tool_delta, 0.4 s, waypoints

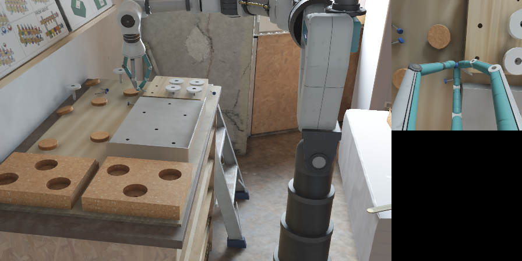R -206 622 1696, 4 96 28, 83 12 -55, 4, tips 0 -9 199, 7 5 199, -6 4 199. Base. Camera 690, 1 43 90, 100 -1 0

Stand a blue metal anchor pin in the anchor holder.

R556527489513538556496t500507498i494494497m507494497 B500500500
